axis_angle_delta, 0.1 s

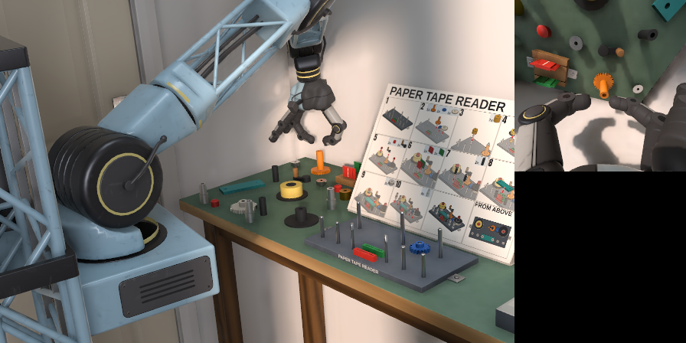R 761 509 86, 12 6 -99, -39 92 0, 28, tips 0 -27 158, 30 125 157, 0 24 160, -30 125 156. Base. Camera -196 -1006 621, 43 85 -32, 87 -48 -9

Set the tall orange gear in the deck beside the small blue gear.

position: 1.0 1.6 -1.4; rotation: 0.48 -0.80 0.36 0.7; thumb: 0.0 0.0 0.0; index: 0.0 0.0 0.0; middle: 0.0 0.0 0.0; ring: 0.0 0.0 0.1
base: 0.0 0.0 0.0
